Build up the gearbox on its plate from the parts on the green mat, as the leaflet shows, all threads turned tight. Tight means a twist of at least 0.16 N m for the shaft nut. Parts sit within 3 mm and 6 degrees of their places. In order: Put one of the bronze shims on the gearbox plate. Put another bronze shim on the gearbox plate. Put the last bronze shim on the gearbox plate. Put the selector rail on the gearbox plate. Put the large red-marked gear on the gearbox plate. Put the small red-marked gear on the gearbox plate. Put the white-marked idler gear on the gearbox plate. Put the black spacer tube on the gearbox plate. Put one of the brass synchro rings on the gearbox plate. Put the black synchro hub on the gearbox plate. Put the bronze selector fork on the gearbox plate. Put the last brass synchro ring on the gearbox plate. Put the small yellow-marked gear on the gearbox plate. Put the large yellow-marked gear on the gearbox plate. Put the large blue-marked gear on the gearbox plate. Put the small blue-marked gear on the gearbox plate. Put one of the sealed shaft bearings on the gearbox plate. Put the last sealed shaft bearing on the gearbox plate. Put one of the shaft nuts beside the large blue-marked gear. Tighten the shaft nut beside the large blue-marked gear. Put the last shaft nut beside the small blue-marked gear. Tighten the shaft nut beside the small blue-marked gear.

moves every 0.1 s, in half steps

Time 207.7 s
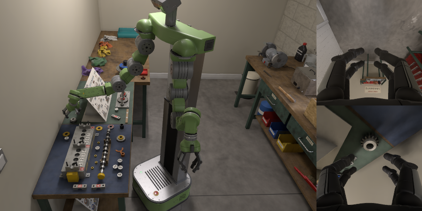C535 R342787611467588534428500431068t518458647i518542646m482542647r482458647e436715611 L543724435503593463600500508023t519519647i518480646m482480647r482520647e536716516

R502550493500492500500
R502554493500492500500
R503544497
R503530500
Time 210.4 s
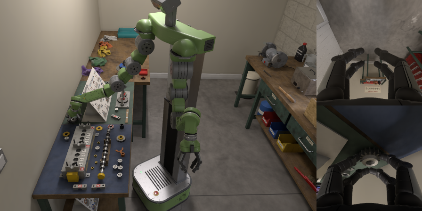C535 R343797609466588532431500428040t519474646i518531646m482505641r482495641e434715610 L543724435503593463600500508023t519519647i518480646m482480647r482520647e536716516

Rt500516495i500474492m500494498r500506498
R501492501t500512497i500480495m500499500r500500501
Rt500514496i500477494m500497499r500503499
Rt500513496i500479495m500498499r500502499
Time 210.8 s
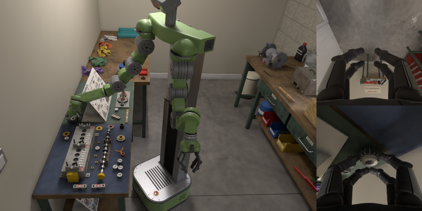C535 R343796609466588533431500428041t519473647i518531646m482506642r482493642e434715610 L543724435503593463600500508023t519519647i518480646m482480647r482520647e537716516

hold
R501490501
R500478500t500516495i500476493m500494497r500506497
R501460499t500515496i500478494m500496498r500504498
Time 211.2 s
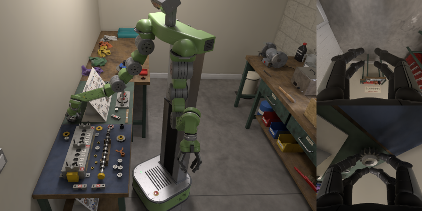C535 R342794609466588532431500428041t519473647i518531647m482506642r482493642e435715610 L543724435503593463600500508023t519519647i518480646m482480647r482520647e537716516

R500440494499498499500t500514496i500479495m500498499r500502499
R499420484496496496500t500516495i500476493m500495498r500505498
R496408474493494493500t500519494i500472491m500491496r500509496
R492402464492492491500t500521493i500468489m500488494r500512494
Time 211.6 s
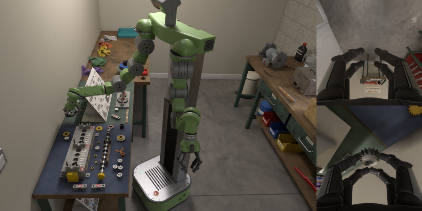C535 R342778606467590529433500426041t519473647i518530647m482506642r482494642e436715610 L543724435503593463600500508023t519519647i518480646m482480647r482520647e537716516

R491400457491488487500t500524491i500465487m500485492r500514492
R491398451488484484500t500526490i500462485m500483490r500517490
R492396453488482484500t499527489i500461484m500482489r500518489
R494394457488480481500r500518490
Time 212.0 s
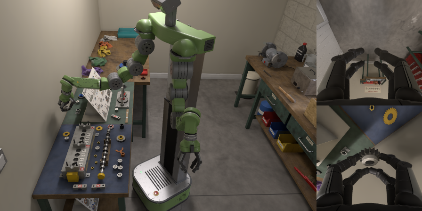C535 R340757596474595518442500419040t519474647i518530647m482505641r482494641e430707607 L543724435503593463600500508023t519519647i518480646m482480647r482520647e536716516

R499394466488474481500
R508392488490468482500
R516394515494466484500
R526410547496466490500
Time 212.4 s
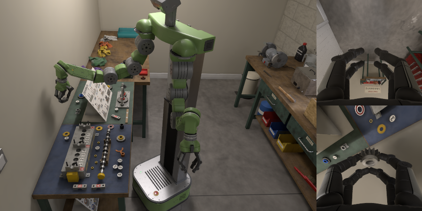C535 R341735592483598507461500408040t518474646i518530647m482505641r482494641e423697608 L543724435503593463600500508023t519519647i518480646m482480647r482520647e537716516

R534428577499468496500
R539448594501470501500
R540460601501472504500e542494549 L503498503
R542470605503474506500
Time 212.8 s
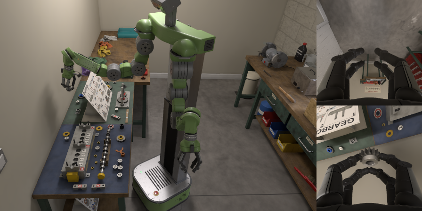C535 R349723610481598502483499401040t518474646i518530647m482505641r482494641e430695617 L543724435503593463600500508023t519519647i518480646m482480647r482520647e537716516

R542476605502476509500
R543484604502478509500
R544488606502478509500
R546492607501476510500
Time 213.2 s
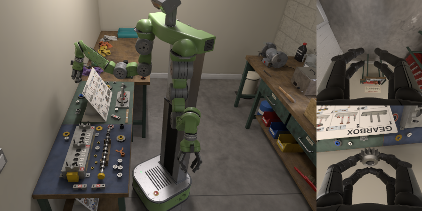C535 R358719631474596499501499400040t518474646i518530647m482505641r482494641e441698627 L543724435503593463600500508023t519519647i518480646m482480647r482520647e536716516

R547496608499476511500
R547500606499476511500
R549502604499476511500t501526490i499461484
R550508603499476511500i499461484
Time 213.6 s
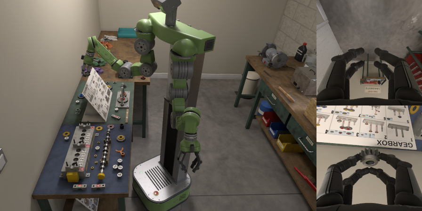C535 R368719654466594493519499402040t518474646i518530647m482505641r482494641e450701635 L543724435503593463600500508023t519519647i518480646m482480647r482520647e536716516

R552512602498474510500i498461484
R553516597498472510500i498461484
R556520598498470510500i498461484
R559526595497468508500i498461484
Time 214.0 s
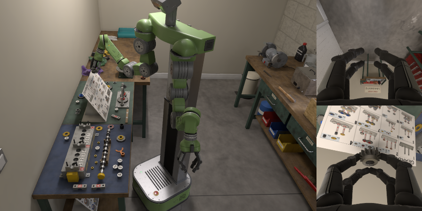C535 R379723675461590483539500408040t519474646i518530647m482505641r482494641e456702643 L543724435503593463600500508023t519519647i518480646m482480647r482520647e536716516

R561530591497466508500i498461484
R562538587498462507500i498461484
R566544578497458506500i498461484
R567552568497456503500i498461484
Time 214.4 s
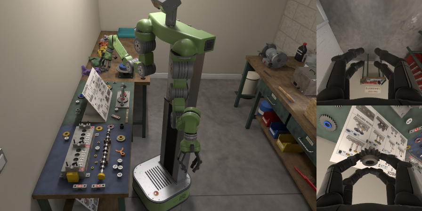C535 R392731693463587469563500423040t519474646i518530647m482505641r482494641e459699653 L543724436503593463600500508023t519519647i518480646m482480647r482520647e536716516

R569558561500454503500i499461484
R570564553500450503500i499461484
R572570543501448501500i499461484
R571576533501448499500i499461484
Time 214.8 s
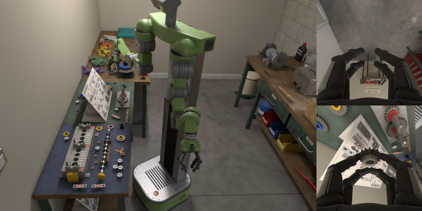C535 R408745704475586456587500450040t519474646i518530647m482505641r482494641e460693664 L543723436503593463600500508023t519519647i518480646m482480647r482520647e536716516

R570578526504448499500i499461484
R569580516504448499500i499461484
R565584509507450499500i499461484
R558586501507454499500i499461484e501528504
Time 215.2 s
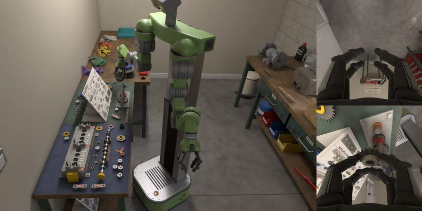C535 R423763708493587451599500487040t519474646i518530647m482505641r482494641e459693670 L543723436503593463600500508023t519519647i518480646m482480647r482520647e536716516

R550584495507460499500i499461484
R530574494504476499500i499461484
R510556499503492500500i499461484
R501530501i499461484
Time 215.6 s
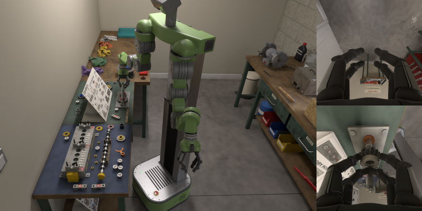C535 R430780707503588453600500506040t519474646i518530647m482505641r482494641e459699671 L543724436503593463600500508023t519519647i518480646m482480647r482520647e536716516

R500510500
hold
hold
hold
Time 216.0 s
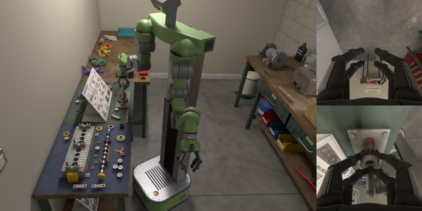C535 R430781707503588453600500505040t519474646i518530647m482505641r482494641e459700671 L543723436503593462600500508023t519519647i518480646m482480647r482520647e536716516

hold
R503496497
R502496496
hold
